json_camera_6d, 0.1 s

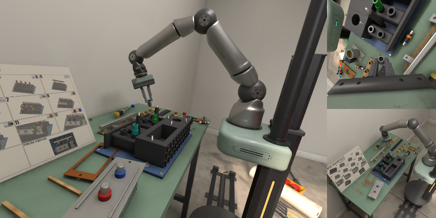R -78 -48 836, 28 96 6, -95 29 -11, 16. Base. Camera 311, 12 -96 -26
{"arm": {"position": [-0.078, -0.048, 0.836], "rotation": [0.119, 0.026, -0.993, -0.952, 0.285, -0.106], "gripper": 0.016}, "base": [0.000, 0.000, 0.000]}

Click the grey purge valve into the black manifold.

{"arm": {"position": [-0.039, -0.044, 0.788], "rotation": [0.260, -0.300, -0.918, -0.930, 0.179, -0.322], "gripper": 0.000}, "base": [0.000, 0.000, 0.000]}
